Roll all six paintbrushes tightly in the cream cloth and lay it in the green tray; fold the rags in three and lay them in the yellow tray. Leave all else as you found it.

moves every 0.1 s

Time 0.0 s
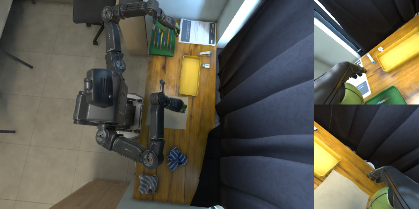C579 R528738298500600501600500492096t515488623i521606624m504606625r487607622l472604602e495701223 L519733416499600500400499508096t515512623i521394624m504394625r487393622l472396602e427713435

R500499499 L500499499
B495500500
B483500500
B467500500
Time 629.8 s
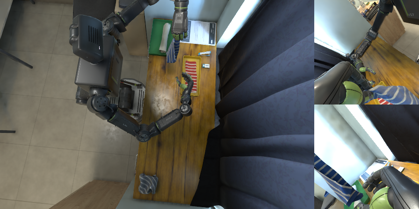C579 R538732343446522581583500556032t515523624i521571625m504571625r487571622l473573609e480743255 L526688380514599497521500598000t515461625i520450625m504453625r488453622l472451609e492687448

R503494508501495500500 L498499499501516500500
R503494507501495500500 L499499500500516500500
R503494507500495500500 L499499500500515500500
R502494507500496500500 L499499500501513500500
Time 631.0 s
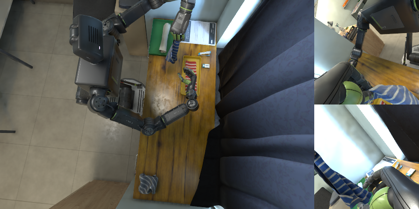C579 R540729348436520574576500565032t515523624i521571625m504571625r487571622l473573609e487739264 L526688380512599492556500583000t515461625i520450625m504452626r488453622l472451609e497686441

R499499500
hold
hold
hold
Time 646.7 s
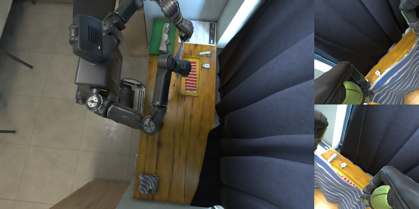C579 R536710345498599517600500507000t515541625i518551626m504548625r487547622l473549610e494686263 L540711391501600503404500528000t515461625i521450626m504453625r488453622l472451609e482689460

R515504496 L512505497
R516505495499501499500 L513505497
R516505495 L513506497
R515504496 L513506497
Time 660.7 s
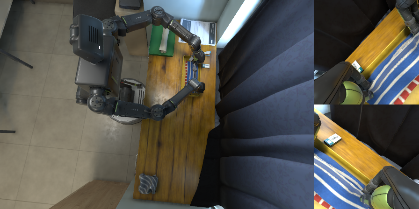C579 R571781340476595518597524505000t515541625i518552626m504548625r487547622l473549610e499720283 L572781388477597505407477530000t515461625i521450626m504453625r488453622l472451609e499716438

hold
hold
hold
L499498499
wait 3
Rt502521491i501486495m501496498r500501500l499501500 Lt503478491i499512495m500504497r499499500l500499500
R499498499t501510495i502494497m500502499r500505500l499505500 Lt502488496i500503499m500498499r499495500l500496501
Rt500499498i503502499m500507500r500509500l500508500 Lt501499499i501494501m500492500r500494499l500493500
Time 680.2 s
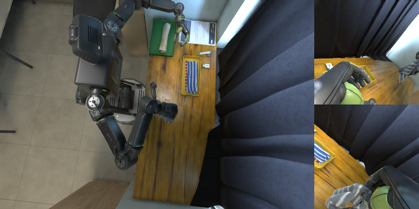C579 R518715287500600498600500497000t517545622i521558626m504556625r487551622l472554610e465698225 L536743407454534418413500549034t515478624i521429625m504428625r487428622l472426609e464719471

R507497540503494500500
R506497541502494500500
R505498541501495500500
R503499542500495499500
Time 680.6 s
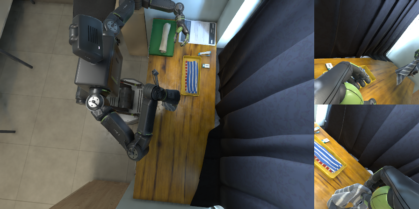C579 R521714306500600500600500505000t517545622i521558626m504557625r487551622l472554610e478697236 L536743407454534418413500549034t515478624i521429625m504428625r487428622l472426609e464719471

R503499541500495499500
R502498541500494500500
R501499541500494500500
R501499541501495499500
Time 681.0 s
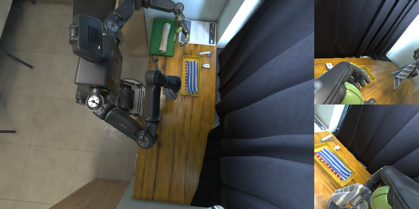C579 R522714324500600500599500514000t517545622i521558626m504556625r487551622l472554610e489694250 L536743407454534418413500549034t515478624i521429625m504428625r487428622l472426609e464719471

R501499541501495499500
R501499541501495500500
R501499540500495500500
R501499536500495500500
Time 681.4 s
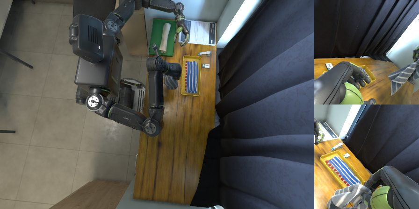C579 R523714342500600500598500521000t517545622i521558626m504556625r487551622l472554610e496692264 L536743407454534418413500549034t515478624i521429625m504428625r487428622l472426609e464719471

R500499532500495500500
R500499526501496499500
R500499521501497499500e503491517
R500499514e500486511
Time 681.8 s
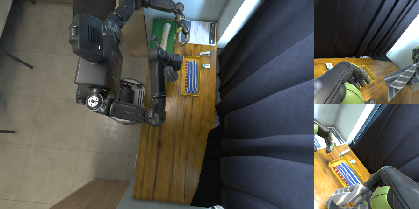C579 R524715354500600500596500527000t516545622i521558626m504556625r487551622l472554610e498689274 L536743407454534418413500549034t515478624i521429625m504428625r487428622l472426609e464719471

R499498510500499500500e500489508
Re500495505
R499499501
hold
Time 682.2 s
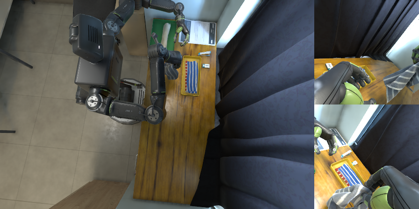C579 R524714357500600500596500528000t516545622i521558626m504556625r487551622l472554610e498686276 L536743407454534418413500549034t515478624i521429625m504428625r487428622l472426609e464719471

hold
hold
hold
hold
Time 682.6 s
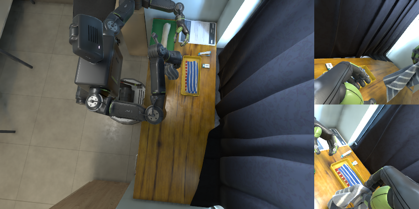C579 R524715358500600500596500527000t516545622i521558626m504556625r487551622l472554610e498686276 L536743407454534418413500549034t515478624i521429625m504428625r487428622l472426609e464719471

hold
hold
hold
hold
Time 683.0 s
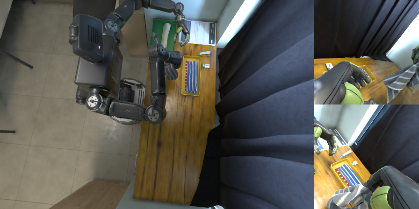C579 R524715358500600500596500528000t516545622i521558626m504556625r487551622l472554610e498686276 L536743407454534418413500549034t515478624i521429625m504428625r487428622l472426609e464719471

hold
hold
R498498498
R497498497
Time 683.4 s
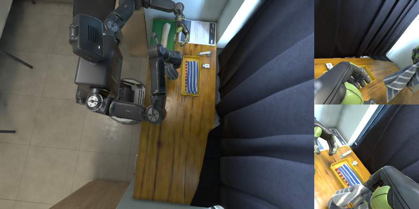C579 R524714357500600500596500528000t516545622i521558626m504556625r487551622l472554610e498686276 L536743407454534418413500549034t515478624i521429625m504428625r487428622l472426609e464719471

hold
hold
hold
hold
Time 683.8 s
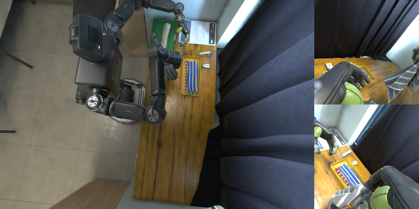C579 R523714357500600500596500528000t516545622i521558626m504556625r487551622l472554610e498686275 L536743407454534418413500549034t515478624i521429625m504428625r487428622l472426609e464719471

hold
hold
hold
hold
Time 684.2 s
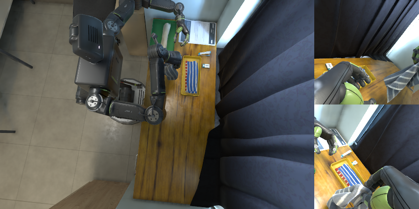C579 R523714357500600500596500528000t516545622i521558626m504556625r487551622l472554610e498686275 L536743407454534418413500549034t515478624i521429625m504428625r487428622l472426609e464719471

hold
hold
hold
hold
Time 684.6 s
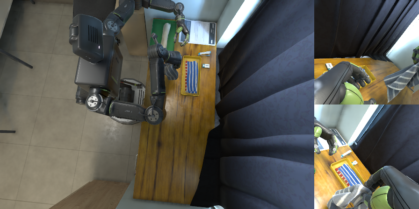C579 R523714357500600500596500528000t516545622i521558626m504556625r487551622l472554610e498686275 L536743407454534418413500549034t515478624i521429625m504428625r487428622l472426609e464719471

hold
hold
hold
hold
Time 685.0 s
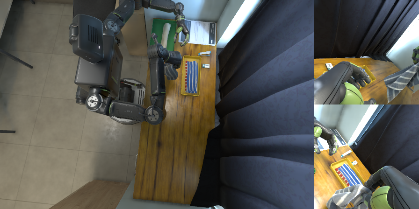C579 R523714357500600500596500528000t516545622i521558626m504556625r487551622l472554610e498686275 L536743407454534418413500549034t515478624i521429625m504428625r487428622l472426609e464719471

hold
hold
hold
hold
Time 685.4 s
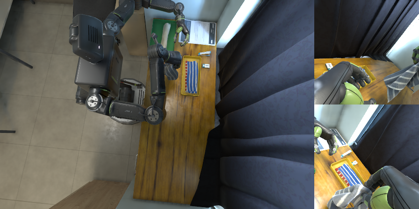C579 R523714357500600500596500528000t516545622i521558626m504556625r487551622l472554610e498686275 L536743407454534418413500549034t515478624i521429625m504428625r487428622l472426609e464719471

hold
hold
hold
hold
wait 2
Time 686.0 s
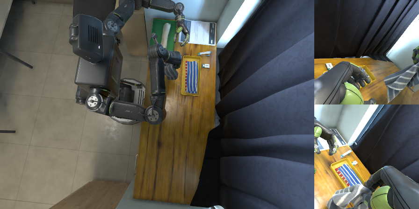C579 R523714357500600500596500528000t516545622i521558626m504556625r487551622l472554610e498686275 L536743407454534418413500549034t515478624i521429625m504428625r487428622l472426609e464719471

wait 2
R499498499 L499500497499501501500
R499496499 L498501494497501502500
R499494500 L497503490495502503500e506513494
R499493500 L497503488494504504500e506515492
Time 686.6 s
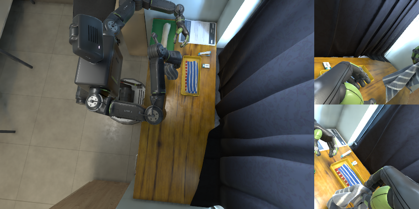C579 R524713357500600500596500527000t516545622i521558626m504556625r487551622l472554610e498685276 L536743405452530417414500550034t515478624i521429625m504428625r487428622l472426609e465721470

R499491501 L496505485493505506500e509519489
R499490501 L496506483492505507500e509522487
R499489501 L496508482491505507500e509524485
R500489500e497488502 L496507482490505507500e509524484
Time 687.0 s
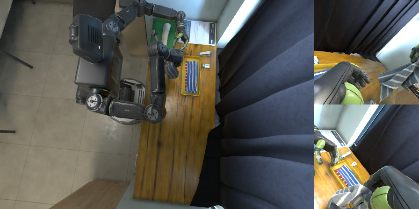C579 R524710358500600500596500528000t516545622i521558626m504556625r487551622l472554610e498683277 L534746399444515419418498557034t515478624i521429625m504428625r487428622l472426609e468730465

R500489500e496485501 L495507481490506508500e508524482
R499489500e496486501 L495507481491506507500e507524481
R499489501 L495507481491505507500e507524480
R499489501 L495507481491505507500e506524478
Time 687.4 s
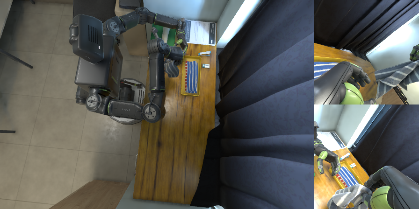C579 R524705358500600500596500527000t516545622i521558626m504556625r487551622l472554610e496678277 L532749391437497423423498563034t515478624i521429625m504428625r487428622l472426609e471740457

R500489501 L495507481490506507500e506524476
R500489500 L495507481491506507500e505522476
R499490500 L496506483492505507500e504519478
R499492500 L496503486493504505500e503514482
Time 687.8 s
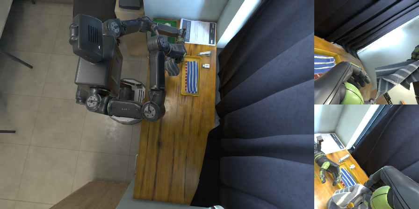C579 R524701359500600500596500528000t516545622i521558626m504556625r487551622l472554610e496675278 L531751385432481429428499569034t515478624i521429625m504428625r487428622l472426609e473750447

R499494500 L496503490495503504500e502511486
R499495500 L498502492497502503500e501508489
hold
L499499498
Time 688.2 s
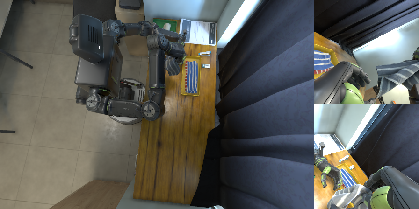C579 R524699359500600500596500528000t516545622i521558626m504556625r487551622l472554610e496675279 L530752381431472433431500572034t515478624i521429625m504428625r487428622l472426609e474753443

hold
hold
hold
hold
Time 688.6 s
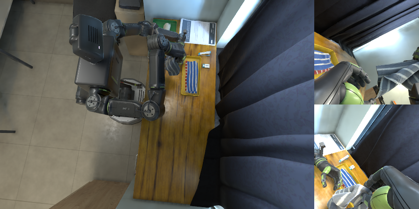C579 R524699359500600500596500528000t516545622i521558626m504556625r487551622l472554610e496675279 L530752381431473433431500572034t515478624i521429625m504428625r487428622l472426609e474753443

hold
hold
hold
L498498498
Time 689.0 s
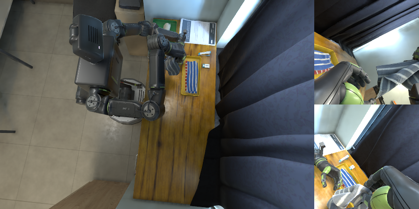C579 R524699359500600500596500528000t516545622i521558626m504556625r487551622l472554610e496675279 L530752381431473433431500572034t515478624i521429625m504428625r487428622l472426609e474753443

hold
hold
hold
hold
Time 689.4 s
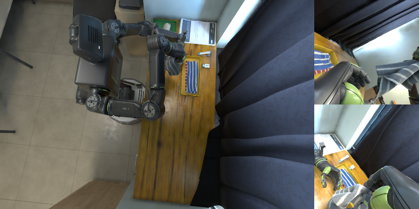C579 R524699359500600500596500528000t516545622i521558626m504556625r487551622l472554610e496675279 L530752381431473433431500572034t515478624i521429625m504428625r487428622l472426609e474753443

hold
hold
L496498497
L494497495e495505498
L491497493499500500500e493508497
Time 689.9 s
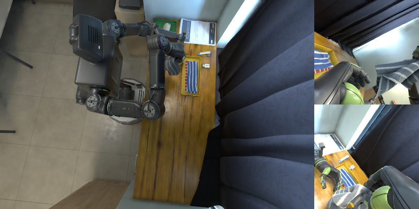C579 R524699359500600500596500528000t516545622i521558626m504556625r487551622l472554610e496674279 L529752380431473433431500572034t515478624i521429625m504428625r487428622l472426609e472754443

L490496490e491508498
L487495487e489510498
L485494486e487511497
L485494486e488509498
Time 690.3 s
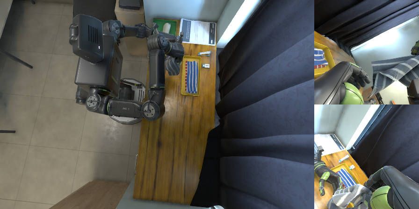C579 R524699359500600500596500528000t516545622i521558626m504556625r487551622l472554610e496674279 L523750374431472433431500572034t515478624i521429625m504428625r487428622l472426609e468758442

L485494486
L486495487
L489496490
L492497492
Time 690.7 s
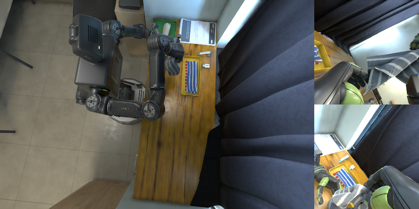C579 R524699359500600500596500528000t516545622i521558626m504556625r487551622l472554610e496674279 L518748370431472433431500572034t515478624i521429625m504428625r487428622l472426609e464761443

L494498494
L496498496
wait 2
Lr500501500l500502500
Lt501496500i500503500m501501500
Lt500501500i499500500m501500500
Lt501495500i500503500m500502500
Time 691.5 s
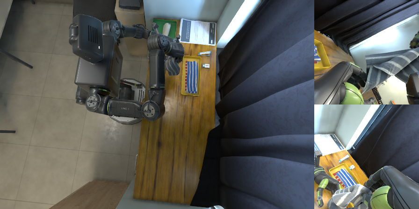C579 R524699359500600500596500528000t516545622i521558626m504556625r487551622l472554610e496674279 L517748369431472433431500572031t515476624i521430625m504429625r487429622l472428609e463761443

Lt500497500i500504500m500504500r500504500l500504500
Lm500505500
Li500501500m500501500r500506500l500506500
Lt500492499i500504499m500501500r500505500l500505500
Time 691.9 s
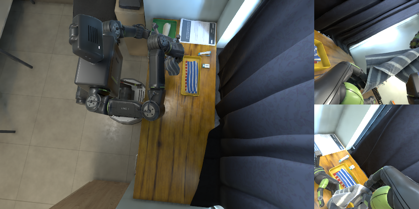C579 R524699359500600500596500528000t516545622i521558626m504556625r487551622l472554610e496674279 L517748369431472433431500572025t515473624i521434625m504433625r487433622l472432609e463761443

Lt500497500i500505500m500505500r500506500l500505500
Lt500498500m500505500r500506500l500505500
L499499499501500499500t500499501i500503500m500505500r500506500l500505500
Lt500498501i500505500m500505500r500506500l500505500
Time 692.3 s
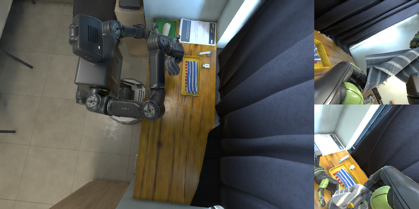C579 R524699359500600500596500528000t516545622i521558626m504556625r487551622l472554610e496674279 L517748369431472433431500572017t515469624i521438625m504437625r487440622l472438609e463761443

Lt500497500m500505500r500506500l500505500
Lt500495500i500504500m500505500r500506500l500505500
Lt500495500i500505500m500505500l500505500
Lt500495500i500505500m500505500l500504500
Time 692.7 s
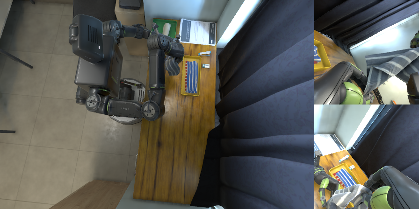C579 R524699359500600500596500528000t516545622i521558626m504556625r487551622l472554610e496674279 L517748368431473433431500572006t515464624i521444625m504444625r487448622l472445609e463761443

Lt500495500i500505500m500505500r500504500l500504500
Lt500495500i500506500m500505500r500505500l500505500
Lt500495500i500506499m500505500
Lt500493499i500506498m500506499
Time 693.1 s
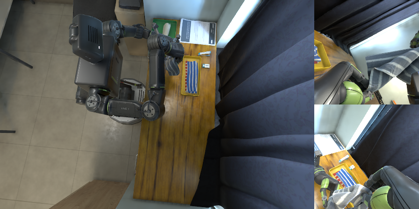C579 R524699359500600500596500528000t516545622i521558626m504556625r487551622l472554610e496674279 L517748368431473433431500572000t515462625i521447626m504448626r487452622l472450609e463761443

Li499504499m500503499
Lt501487496i499507498m500503498
Lt502479492i498512496m500505497
Lt503474489i498515494m501507496
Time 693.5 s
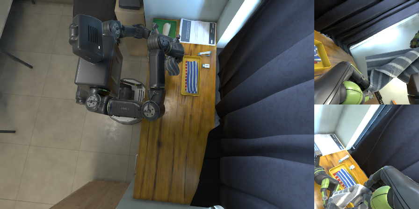C579 R524699359500600500596500528000t516545622i521558626m504556625r487551622l472554610e496674279 L517748369431473433431500572000t515461625i521449626m504450626r487453622l472451609e463761443

hold
hold
hold
hold
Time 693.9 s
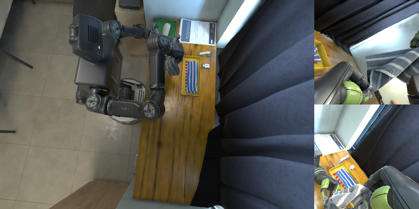C579 R524699359500600500596500528000t516545622i521558626m504556625r487551622l472554610e496674279 L517748368431473433431500572000t514460625i519449626m505450626r487453622l472451609e463761443

hold
hold
hold
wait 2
R499499499501500500500 L500496500502499499500
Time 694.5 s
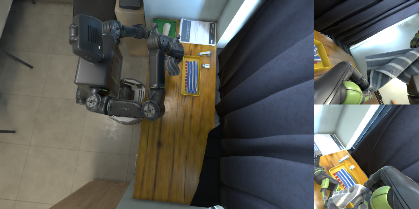C579 R524699359500600500596500528000t516545622i521558626m504556625r487551622l472554610e496674279 L517748368431473433430500572000t514460625i519449626m505450626r487453622l472451609e463761443

L500492501504498497500
R498498498502500501500 L500487503506498495500
R498498498503500501500 L501483504508497493500
R498498497504500501500 L502479505510496491500
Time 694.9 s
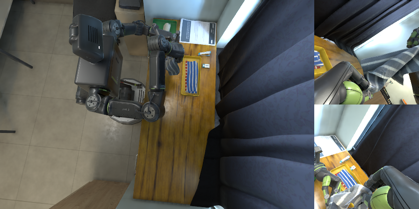C579 R524699359499600503596500528000t516545622i521558626m504556625r487551622l472554610e496675278 L518743370432486428428499569000t514460625i519449626m505450626r487453622l472451609e463757447

R499498497504500501500 L502477505512495490500
R499498497504500501500 L502475505513495489500
R498498498504500501500 L501475505512495489500
R498497498504500501500 L501475505512495489500
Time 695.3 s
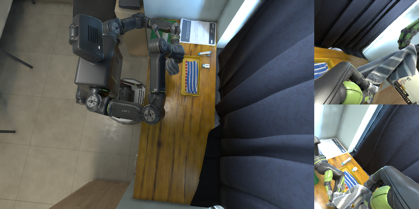C579 R524699359497600509596500527000t516545622i521558626m504556625r487551622l472554610e496677275 L519734372437510423423499563000t514460625i519449626m505450626r487453622l472451609e465748455

R498497497504500501500 L502476505513495489500
R498498497504500502500 L502476505513495490500
R498498497504500502500t501511495i499489496 L501477504512495490500e504473515
R499498497504500501500t500507497i499491497m500496499 L501479504511495490500e503475513
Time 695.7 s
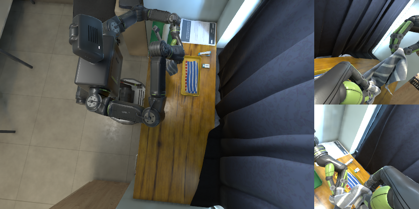C579 R524698358495599515596501528000t516545622i521558626m504556625r487551622l472554610e496679273 L521725375446534423418500557000t514460625i519449626m505450625r487453622l472451609e466738462

R498497497504500501500t500506498m500497499 L501481504510495492500
R498497497504500501500t500502499i500494498m500499499r500502500l500501500 L501483503508496494500
R498497498504500501500t499493501i500500499m500503499r500508500l500506500 L501485503507496496500
R498497498504500501500t499487502i500505500m500506500r501507499l500509500 L501486502506496497500
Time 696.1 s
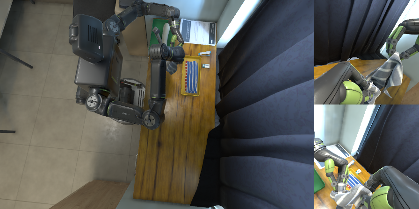C579 R523697358494598521596501528002t516541623i521557625m504558624r487556622l472558610e496680271 L522719376454547425414500552000t514460625i519449626m505450625r487453622l472451609e467730465

R498497497504500501500t499487502m500506500r501508499 L500487502506496497500
R498497496504500501500t500488502i500509501m500508501r500509500l500509500 L500488502506496496500
R498497495504500501500t500493501i500505500r500508501l501507500 L500488502506496496500
R497498494504500501500t500493500i500507500m500507500r500509501l501509500 L501488502506496497500
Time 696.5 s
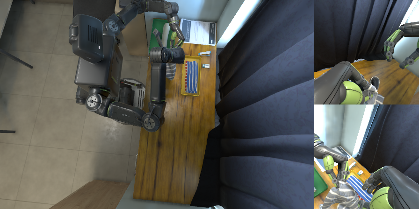C579 R523696357492596527596500528024t515527625i521566626m504567625r488566622l472568610e495682268 L523715378461556427412500547000t514460625i519449626m505450625r487453622l472451609e468725467

R497499492504500501500t500497500i500503500m500503500r500505500l500505500 L501487502506496497500
R498500487506501501500t500495500i500505500m500504500r500505500l500505500 L500485501508496495500
R498500483509501502500t500497500m500503500 L500484501511496495500
R497502477512502503500 L500482500513495495500
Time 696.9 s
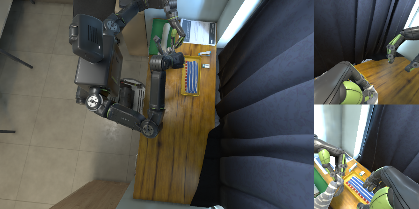C579 R522697353490593535596500527033t515523625i521571626m504571625r488571622l473574610e494687261 L524710379468566432409500542000t514460625i519449626m505450625r487453622l472451609e471720467

R496503472514503504500 L500481499514495494500
R496505469515503504500 L499480499515495493500
R496507469515502503500 L499480500516495494500
R497512472515502503500 L499481499516494494500
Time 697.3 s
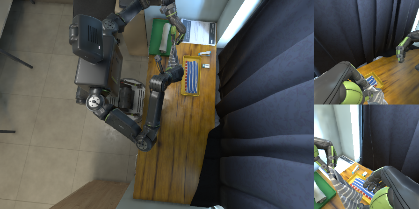C579 R521699340487582556597499523035t515522625i521572626m504572625r488572622l473574610e486699245 L525702380481584449406499534000t514460625i519449626m505451625r487453622l472451609e478711464

R498517476515502504500 L500482498515495494500
R499524481515502504500 L499484498515496495500
R499530485514501503500 L499485498515497495500
R500534490513501503500 L499487498515497496500
